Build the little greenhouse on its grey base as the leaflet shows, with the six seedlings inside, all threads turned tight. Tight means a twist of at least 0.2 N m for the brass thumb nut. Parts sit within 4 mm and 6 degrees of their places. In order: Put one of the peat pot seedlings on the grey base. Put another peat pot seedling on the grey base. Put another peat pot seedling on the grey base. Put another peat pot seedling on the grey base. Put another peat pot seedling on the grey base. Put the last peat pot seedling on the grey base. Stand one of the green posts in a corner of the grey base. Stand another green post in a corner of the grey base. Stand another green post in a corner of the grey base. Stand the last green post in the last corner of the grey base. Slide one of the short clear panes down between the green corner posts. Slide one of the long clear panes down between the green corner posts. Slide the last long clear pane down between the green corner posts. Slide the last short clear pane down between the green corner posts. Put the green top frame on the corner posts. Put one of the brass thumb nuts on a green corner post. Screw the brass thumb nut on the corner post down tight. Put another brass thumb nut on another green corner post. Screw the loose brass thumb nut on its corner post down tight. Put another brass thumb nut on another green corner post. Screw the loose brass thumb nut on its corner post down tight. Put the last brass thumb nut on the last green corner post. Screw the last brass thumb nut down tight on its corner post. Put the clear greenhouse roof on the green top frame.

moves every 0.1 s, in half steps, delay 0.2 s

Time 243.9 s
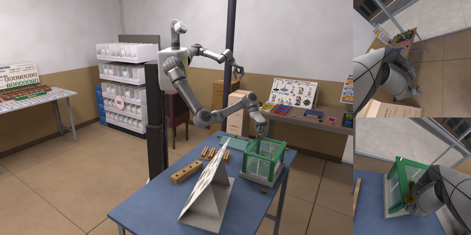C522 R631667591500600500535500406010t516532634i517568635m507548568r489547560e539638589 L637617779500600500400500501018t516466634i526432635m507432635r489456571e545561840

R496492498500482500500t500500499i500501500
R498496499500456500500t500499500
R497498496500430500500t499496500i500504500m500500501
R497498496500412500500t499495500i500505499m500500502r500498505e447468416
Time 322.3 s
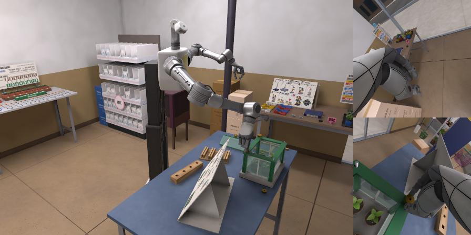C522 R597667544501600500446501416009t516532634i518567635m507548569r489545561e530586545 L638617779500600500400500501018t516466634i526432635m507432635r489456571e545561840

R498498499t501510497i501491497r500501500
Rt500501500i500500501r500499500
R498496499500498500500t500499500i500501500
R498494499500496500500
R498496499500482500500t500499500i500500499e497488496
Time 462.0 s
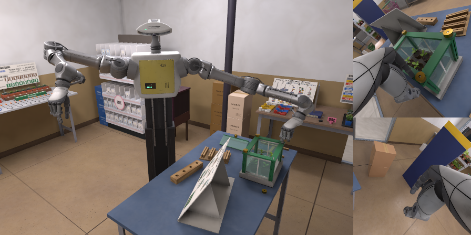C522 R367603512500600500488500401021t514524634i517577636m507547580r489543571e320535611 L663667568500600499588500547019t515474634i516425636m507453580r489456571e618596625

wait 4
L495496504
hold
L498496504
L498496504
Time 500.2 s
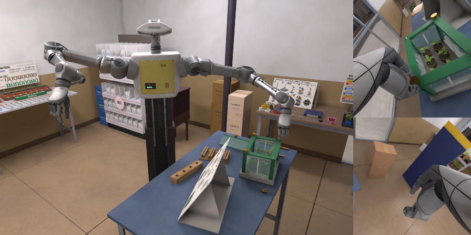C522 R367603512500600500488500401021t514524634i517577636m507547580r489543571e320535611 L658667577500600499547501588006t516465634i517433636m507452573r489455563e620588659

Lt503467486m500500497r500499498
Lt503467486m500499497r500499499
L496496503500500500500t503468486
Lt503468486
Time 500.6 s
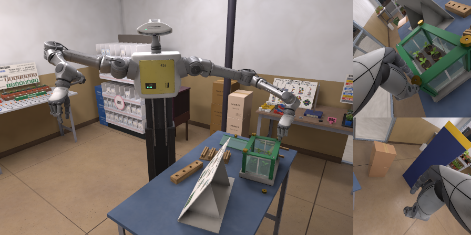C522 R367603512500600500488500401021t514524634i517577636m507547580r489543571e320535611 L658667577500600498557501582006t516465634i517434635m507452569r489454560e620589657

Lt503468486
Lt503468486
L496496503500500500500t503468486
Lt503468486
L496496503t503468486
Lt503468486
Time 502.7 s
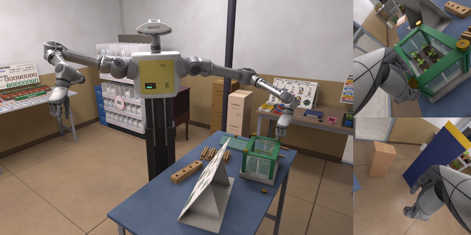C522 R367603512500600500488500401021t514524634i517577636m507547580r489543571e320535611 L656667578499600501557499582020t514475634i516424636m507454578r489457570e620588658

L499496502r500500501
L503496499499498497500
L506494497499496497500
L504496497498496499500
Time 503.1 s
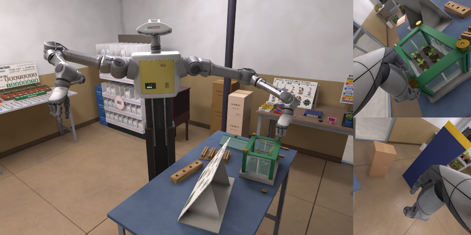C522 R367603512500600500488500401021t514524634i517577636m507547580r489543571e320535611 L656667578500600501556499583019t514474634i516424635m507454579r489457571e620588658

hold
hold
hold
L499500502500502500500t501496500i500503500
L499502502t501495500i500505500
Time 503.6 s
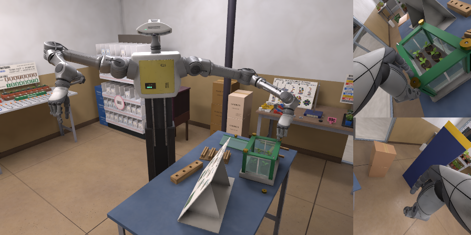C522 R367603512500600500488500401021t514524634i517577636m507547580r489543571e320535611 L657667577500600500555499584019t514474634i516424635m507454579r489457571e620588658

L498502504t501495500
Lt501496500i500505500
Lt501496500i500505500
L497498501500502500500t501496500i500505500
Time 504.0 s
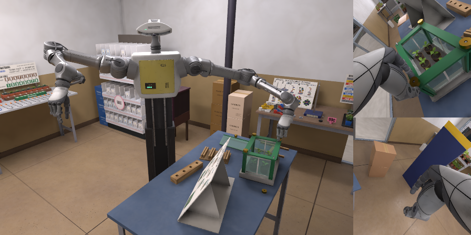C522 R367603512500600500488500401021t514524634i517577636m507547580r489543571e320535611 L657668577500600500555500583012t515469634i517429635m507454579r489457571e620589658

Lt501494498i501506498
Lt502481494i503519494m500499498r500499497
L499498502t503469487i505529487m500500496r500500497
L499498502500502500500t504466485i506532485r500500497
L496496503500514500500t504466486i505532485m500500497r500500497
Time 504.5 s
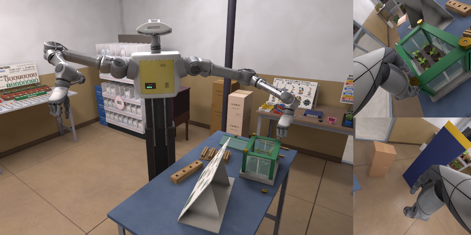C522 R367603512500600500488500401021t514524634i517577636m507547580r489543571e320535611 L657668577500600501556500583008t516467634i518432635m507453578r489456569e620589657

L496496503500528500500t504467486i503532485m500500497r500500497
L499496502500548500500t504467486m500500497r500500497
L499498502500562500500t504467486m500500497r500499497
L498496499501560498500t503467486m500500497r500499497
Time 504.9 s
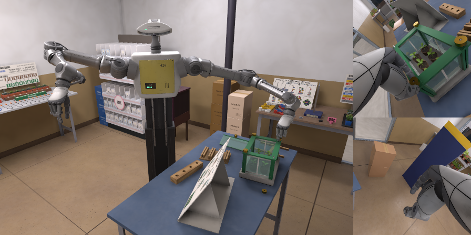C522 R367603512500600500488500401021t514524634i517577636m507547580r489543571e320535611 L657668577500600500572500569007t516466634i516432635m507453574r489456566e620592651

L497496501501552498500t503468486m500500497r500499497
L498496504502546501500t503468486m500500497r500499497
L496496503502546501500t503468486m500499497
L496498503503546499500t503468487r500499498
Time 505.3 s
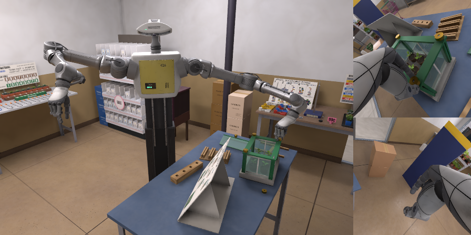C522 R367603512500600500488500401021t514524634i517577636m507547580r489543571e320535611 L657668577500600499593500536007t516465633i516432635m507453570r489455562e620594637

L497498505503542499500t503469487m500499499r500499499
L498498508503526499500t503469487
L497498510t503470487r500499500
Lt503470487
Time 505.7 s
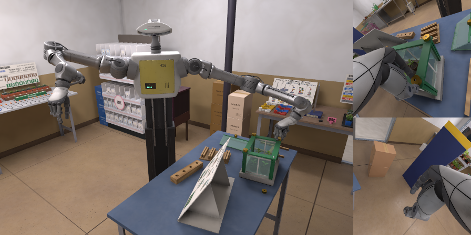C522 R367603512500600500488500401021t514524634i517577636m507547580r489543571e320535611 L657668576500600499600500509005t516464633i517433635m507452568r489454560e619595628

L497498510501502498500t503470487
Lt503470487
Lt502470487
L496496503500500500500t502470487
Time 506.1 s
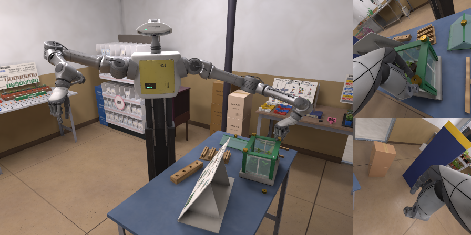C522 R367603512500600500488500401021t514524634i517577636m507547580r489543571e320535611 L657668576500600499600500508006t516464633i517433635m507452568r489453560e619595628

Lt502470487
Lt502470487
Lt502470487
L496496503500500500500t502470487
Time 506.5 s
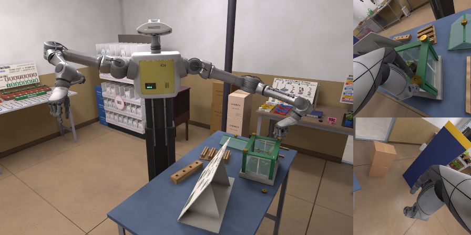C522 R367603512500600500488500401021t514524634i517577636m507547580r489543571e320535611 L657668576500600499600500508005t516464633i517433635m507452568r489453560e619595628

Lt502470487
Lt502470487
Lt502470487
L496496503500500500500t502470487
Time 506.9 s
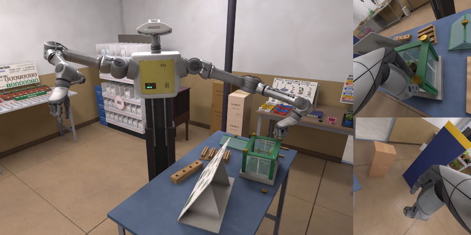C522 R367603512500600500488500401021t514524634i517577636m507547580r489543571e320535611 L657668576499600499600501509005t516464633i517434635m507452568r489453560e619595628

Lt502470487
Lt502470487
Lt502470487
Lt502470487
L497498505t501483494i503518493
L499498511501502498500t500498500i500502500
L499498515504502497500t500501500i500499500
L495496518
L495494518t500500499i500500499
L497496514500498500500t500499499
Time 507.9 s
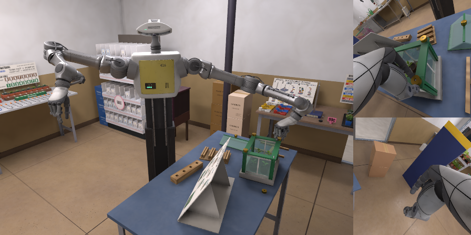C522 R367603512500600500488500401021t514524634i517577636m507547580r489543571e320535611 L657668577500600500600500508010t516467634i516431636m507452568r489453560e619595629

L497496505500484500500t500502499i500497499
L496498503500458500500t499506500i500493500m500499504r500502505
L497498501498438499500t499507500m500501504r500503507
L498498504498430499500t499505501i500497501m500500506r500502508
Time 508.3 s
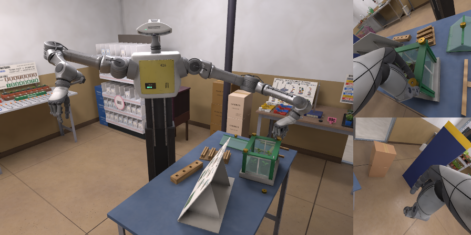C522 R367603512500600500488500401021t514524634i517577636m507547580r489543571e320535611 L657667579500600501597500523015t515470633i516428634m507452569r489454561e620595635

L498496504498428499500t500501501m499500506r500501506
L498496504498426499500m499500506e498480585
L499496502496426498500m500502504r500501503
L497498501496424500500m500501504
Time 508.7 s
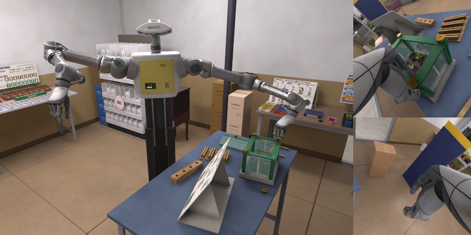C522 R367603512500600500488500401021t514524634i517577636m507547580r489543571e320535611 L657667579501600502572498569020t514475634i516424635m507452576r489456570e620592653

L497496501496438500500m500500502r500500501
L497496501496468500500m500499502
hold
L499500502
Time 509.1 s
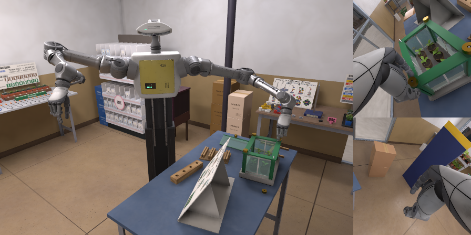C522 R366603512500600500488500401021t514524634i517577636m507547580r489543571e320536611 L656667579500600500538500593019t514474634i516424635m507453580r489457571e619587665

L499498502500500500500
hold
hold
hold
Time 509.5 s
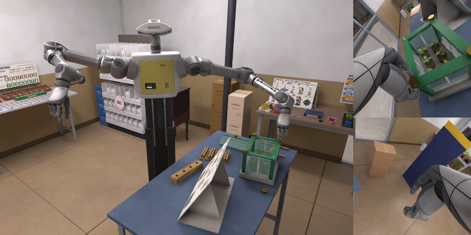C522 R367603512500600500488500401021t514524634i517577636m507547580r489543571e320536611 L656667579500600500538500593019t514474634i516424635m507453580r489457571e619588665

L502498496500496500500
L505498494500494500500e506492489
L503498495e505490491
Le502496496
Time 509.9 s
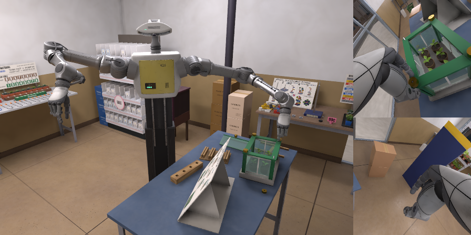C522 R367603512500600500488500401021t514524634i517577636m507547580r489543571e320536611 L657667578500600500535500594019t514474634i516424635m507453580r489457571e619587664

hold
L498498504
hold
hold
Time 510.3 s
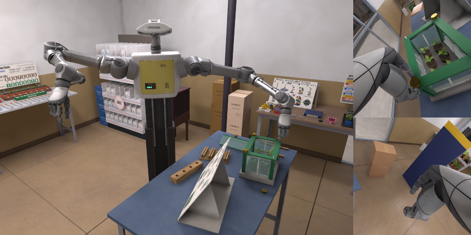C522 R367603512500600500488500401021t514524634i517577636m507547580r489543571e320536611 L657667577500600500535500594019t514474634i516424635m507453580r489457571e619586664

L499498502
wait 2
L499500502t501498500i500502500
L497504501t501495500i500505500
Lt501495500i500505500
Lt501495500i500505500
Lt500501500i500506500
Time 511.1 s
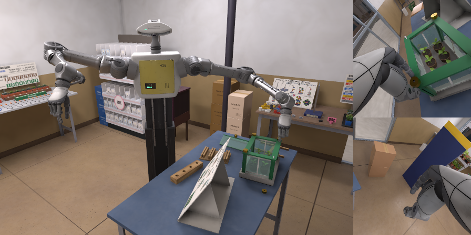C522 R367603512500600500488500401021t514524634i517577636m507547580r489543571e320536611 L657668577500600500535500594014t515471634i516427636m507453580r489457571e619587664

Lt500501500i500506500
Li500506500
Lt501493499i501507498
L500500504501502498500t502479494i503519493m500500497r500500497
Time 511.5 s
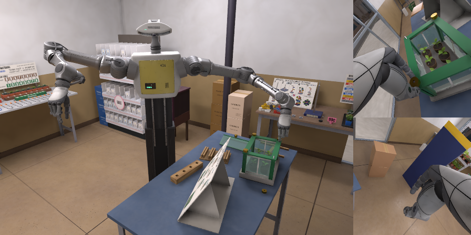C522 R366603512500600500488500401021t514524634i517577636m507547580r489543571e320536611 L657668577500600500535500594013t515471635i516432636m507453580r489457571e619587664

L500500504501504498500t504467488i506530486
L498498504500514500500t504465486i507534484m500500496r500500497
L498498504500526500500t504466486i507534483m500500497r500500497
L498500504500536500500t504466486m500500497r500500497
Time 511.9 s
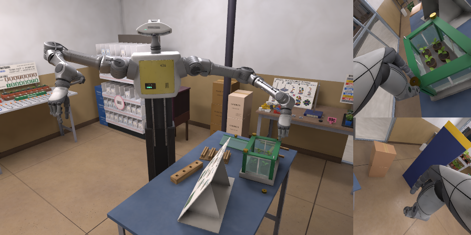C522 R367603512500600500488500401021t514524634i517577636m507547580r489543571e320536611 L657668577500600500542500591008t516467634i517434635m507452577r489456568e619588663

L496500503502542501500t503468486m500500497r500500497
L495498504502544501500t503468487i506533484m500500497r500499497
L495498506502546501500t503469487m500500497r500499497
L494500508503546499500t503469487m500500497r500499497
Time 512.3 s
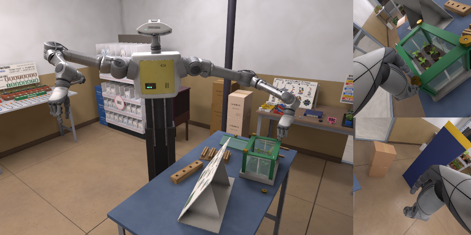C522 R367603512500600500488500401021t514524634i517577636m507547580r489543571e320536611 L658668577500600499564500577006t516466633i517434635m507452574r489456565e620592654

L494500508503548499500t503469487m500500497r500499497
L493500510503548499500t503469487m500500497
L494500512503544499500t502472488m500500497r500499498
L494500515504528500500t502472488m500499498r500499499
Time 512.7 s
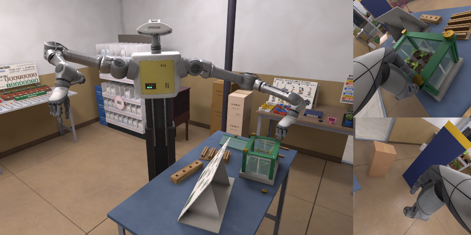C522 R367603512500600500488500401021t514524634i517577636m507547580r489543571e320535611 L658668575501600499588500547001t517462633i518439634m507452570r489455561e620594643

Lt502473488
Lt503470487i506529485r500499500
Lt503470487
L495496504500500500500t503470487
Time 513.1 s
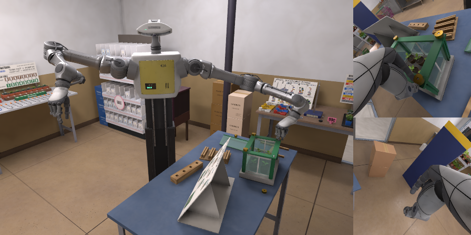C522 R367603512500600500488500401021t514524634i517577636m507547580r489543571e320535612 L658668576500600499592500540000t517462633i518440634m507451568r489454560e620595638

Lt502476489
Lt502478489i505523488
L499496506t502477489
Lt502477489
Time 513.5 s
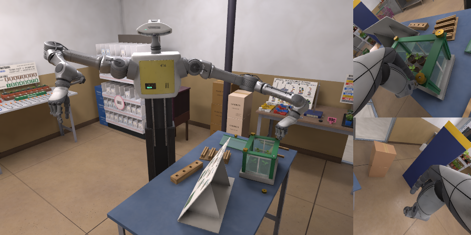C522 R367603512500600500488500401021t514524634i517577636m507547580r489543571e320535611 L658668576500600499592500540000t518454631i519446632m507451568r489453560e620595638

L496498503t502476488i505525486
hold
Lt505478488
Li505524486
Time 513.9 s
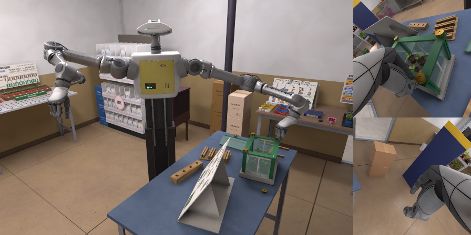C522 R367603512500600500488500401021t514524634i517577636m507547580r489543571e320535611 L658668575500600499592500540000t518454631i519445633m507451568r489453560e620595637

Lt504479488i505523486
L497498510t502489493i503512493m500500502r500501502
L497498519t499510500i500491501m500501504r500503507
L494496524t496523503i498476504m499502510r500502507
L491492527503500499500t496526504i497472505m499500508r500501506
L491492522502498501500t496522503i496476503m499500507r500501506
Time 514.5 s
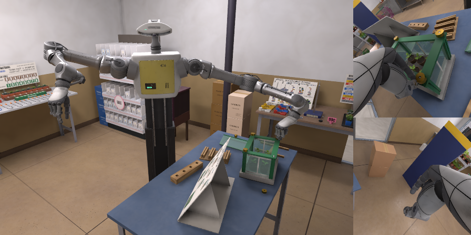C522 R367603512500600500488500401021t514524634i517577636m507547580r489543571e320535611 L658668576500600499592500540000t518456629i520444632m507452571r489455564e620595640

L497496510500490500500t499507501i498491501r500501504
L500498500500468500500t500500501i499501500
L499498497500446500500t501496500m500501501
L499498502498436499500i500504499
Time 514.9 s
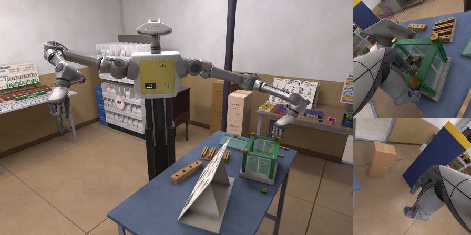C522 R367603512500600500488500401021t514524634i517577636m507547580r489543571e320536611 L657667579500600500587499550029t514480633i516417637m506453579r489457571e620594645

L498496504498432499500t501497500e497476575
R497498505 L497496505498428499500
L496496503497426501500
L497496501496430498500
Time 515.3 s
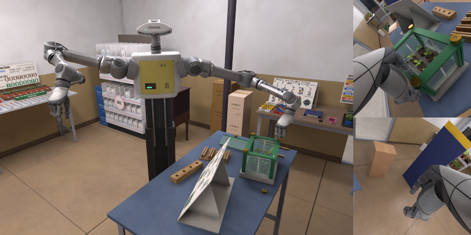C522 R367603512500600500488500401021t514524634i517577636m507547580r489543571e320536611 L657667579500600502552498585023t514476633i516421636m506453580r489457571e620589661

L498498499496440498500
L497498501496464500500
L497498501498486499500
hold
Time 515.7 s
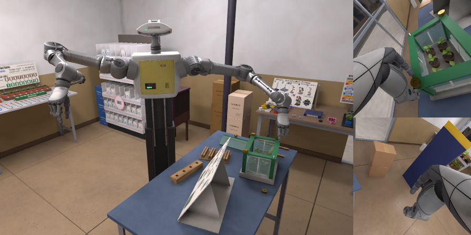C522 R367603512500600500488500401021t514524634i517577636m507547580r489543571e320536611 L657667579500600501514499599022t514475634i516421636m506453580r489457571e619582670

hold
L498502504498496499500t500501500i500501500
L498504504498492499500t501498500i500505500
L499502502500494500500
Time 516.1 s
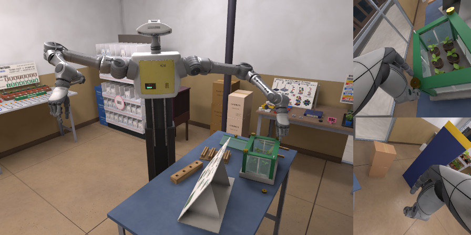C522 R367603512500600500488500401021t514524634i517577636m507547580r489543571e320536611 L657667579501600500511499599022t514475634i516421636m506453580r489457571e619581671

hold
Lt500498501i500505500
Lt500498501i500505500
Lt500497500i500506500
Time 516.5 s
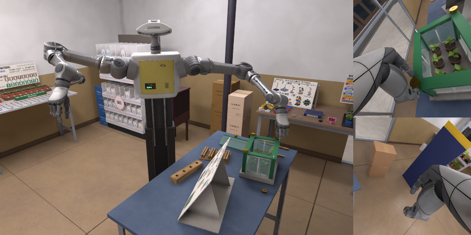C522 R366603512500600500488500401021t514524634i517577636m507547580r489543571e320536611 L656668579500600500507500600019t515473634i516424636m506453580r489457571e619581671

Lt501495500i500506500
Lt501495500i501507500
L500502504500502500500t500501500i501507500
L500502504500514500500t500501500i501508500
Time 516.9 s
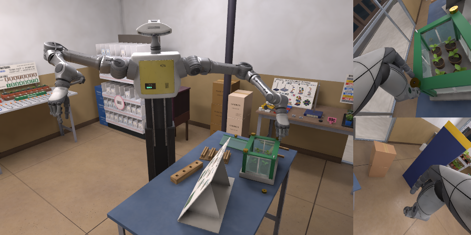C522 R366603512500600500488500401021t514524634i517577636m507547580r489543571e320536611 L657668579501600500507500600014t515471635i516428637m506453580r489457571e619581671

L499502502500526500500i501508500
L499502502502536501500t500498500i500504499
L498502504502538501500t503485496i503516494m500500499r500500499
L498502504502526501500t505472491i505528487m500500497r500500497
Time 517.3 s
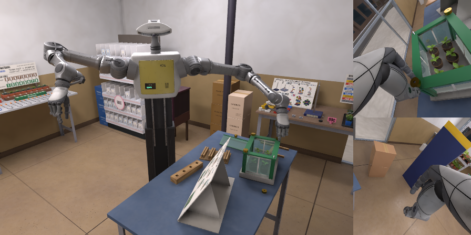C522 R366603512500600500488500401021t514524634i517577636m507547580r489543571e320536611 L657667579501600500524500597012t515472635i517434638m506453580r489457571e618586669

Lt507464486i507537481e501500489
Lt507466486m500500496r500500497
Lm500500497r500500497
L495500504500502500500m500500497r500500497
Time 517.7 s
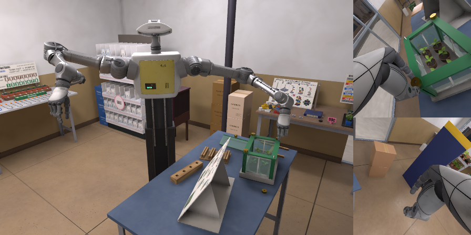C522 R367603512500600500488500401021t514524634i517577636m507547580r489543571e320536611 L657668579500600500535500594008t515469634i517436636m506453578r489457568e619587666

L495500504500512500500m500500497r500500497
L495500504503520499500t503466486i507536481m500500497r500499497
L495500504503526499500t503467486m500500497r500499497
L495500506502526501500t503467487m500500497r500499497
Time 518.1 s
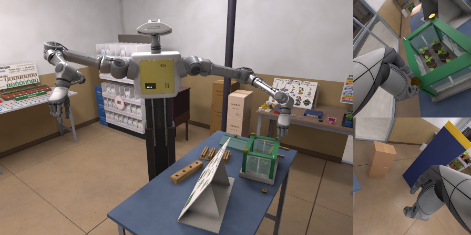C522 R367603512500600500488500401021t514524634i517577636m507547580r489543571e320536611 L657668579500600499540501592007t516468634i517436636m506453574r489457565e619589664

L495500506502516501500t503468487i507536482m500500497
L494500508t503468487m500500497r500499498
Lt503468487m500499497
Lt502468487r500498499
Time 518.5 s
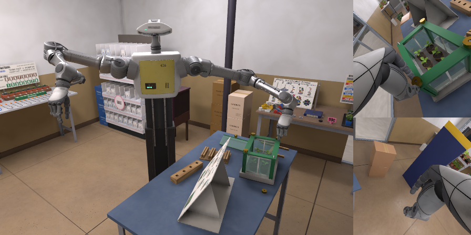C522 R367603512500600500488500401021t514524634i517577636m507547580r489543571e320535611 L657668578500600500552500585006t516467634i517436636m507453570r489455561e619590661

L496496503500500500500t502468487
Lt502468487
Lt502468487
Lt502468487
L497496501500500500500t502468486
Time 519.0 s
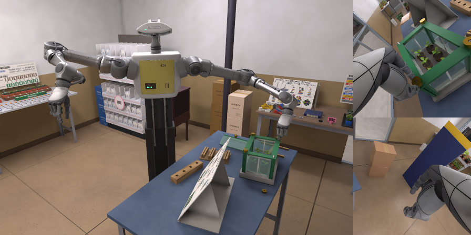C522 R367603512500600500488500401021t514524634i517577636m507547580r489543571e320535611 L657667578500600499552500586007t516467634i517437636m507452568r489453560e619590661

Lt502468487
Lt502468487
Lt502468487
Lt502467487
Lt502467486
Lt502467486
Lt502467486
Lt502467486
L495498504t501481494i504520492
L494500508500502500500t500498500i500502500
L492500511503502499500t500501500i499500500
L487500516i499500500
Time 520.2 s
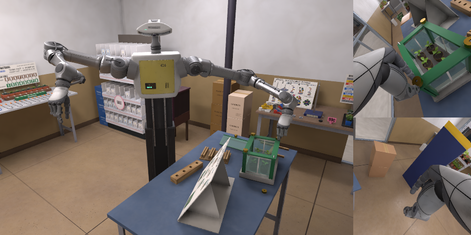C522 R367603512500600500488500401021t514524634i517577636m507547580r489543571e320536611 L657667578500600499552501586008t516468634i518436636m507452568r489453560e619591661

L488500514t500500499i500501499
L492500511500498500500t500501500i501502499
L496500507500484500500t499504499i500501498
L497498505500460500500t499507500i500495498m500502504r500502505
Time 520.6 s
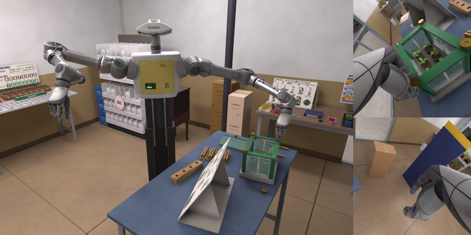C522 R367603512500600500488500401021t514524634i517577636m507547580r489543571e320536611 L656667580501600500550500587013t515470634i516431637m507452568r489453560e619589663

L498498504500444500500t499507500i500492497m500501508
L500498504500442500500t499503501i500492498m500501506r500501506e500450534
L499496502498454499500i500496499r500501506
L496496498498476499500t501498500i500500501m500500505r500501505
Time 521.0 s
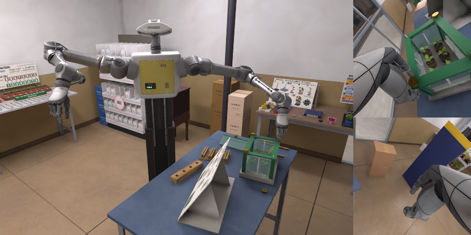C522 R367603512500600500488500401021t514524634i517577636m507547580r489543571e320536611 L656668581500600501518499598022t514477634i516424634m507453574r489455565e618583671

L496498500498494499500t500498500m500500505r500501504
Li500502501m500500505
hold
L502496501
